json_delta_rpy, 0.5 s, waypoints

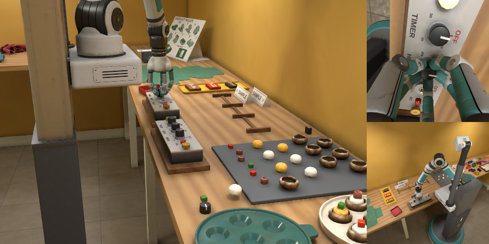R 311 347 89, 0 -1 -100, 72 -70 1, 20, tips 0 -17 146, 17 -5 146, 11 15 147, -11 16 146, -17 -5 146. Base. Camera -33 -1287 528, 25 91 -32, 96 -26 -1

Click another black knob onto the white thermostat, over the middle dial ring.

{"arm": {"position": {"x": -0.3, "y": 0.3, "z": -2.4}, "grip": 0.15, "thumb": {"thumb_x": 0.0, "thumb_y": -2.6, "thumb_z": -0.1}, "index": {"index_x": 1.2, "index_y": -0.1, "index_z": 0.1}, "middle": {"middle_x": 0.1, "middle_y": 1.1, "middle_z": 0.2}, "ring": {"ring_x": -1.1, "ring_y": 1.3, "ring_z": -0.2}, "little": {"little_x": -1.1, "little_y": -0.1, "little_z": 0.1}}, "base": {"forward": -0.1, "left": 0.0, "turn_left": 0.0}}
